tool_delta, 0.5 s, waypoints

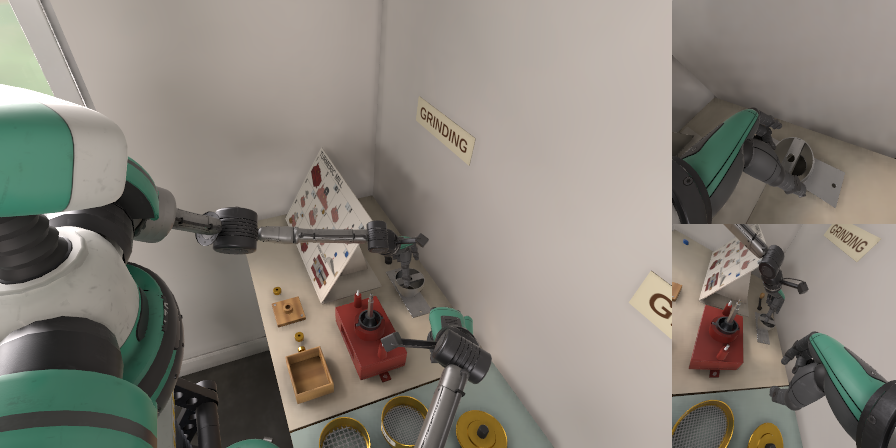R 183 687 455, 4 99 17, 18 -17 97, 24, tips 15 19 124, 16 74 125, 6 43 74, -10 40 66, -21 39 59. L 198 811 780, 29 95 -13, -39 0 -92, 67, tips 15 9 124, 15 -102 125, 6 -43 74, -10 -40 66, -21 -39 60. Base. Camera 906, -1 64 77, 100 2 0

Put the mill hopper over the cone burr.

R500500500500500500501t500500500i500500500m500500500r500500500l500500500 L484501538501500499499t500500501i500499500m500500500r499500500l500500500
